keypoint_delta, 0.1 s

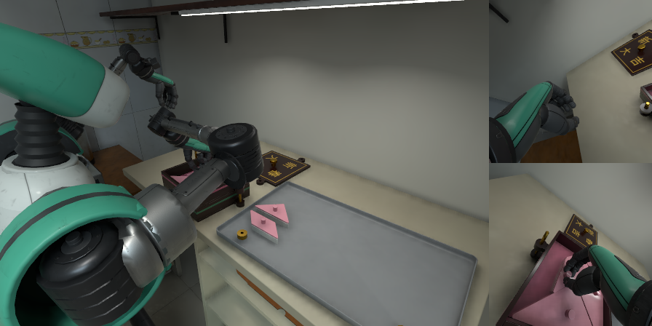R -165 437 824, -1 100 4, 77 -1 64, 5, tips 14 36 124, 24 58 125, 6 55 125, -10 43 57, -22 41 52. L -295 284 1040, 1 100 0, -61 1 -79, 18, tips 15 -30 124, 21 -63 125, 4 -63 125, -12 -64 121, -28 -65 109. Base. Camera 529, -1 46 89, 100 3 0

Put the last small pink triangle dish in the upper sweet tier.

R499502500505501502497501495t501505499i499497500m500498500r500500500l501499501 L500500500t500501500i500500500r500501500l500500500 B500500500
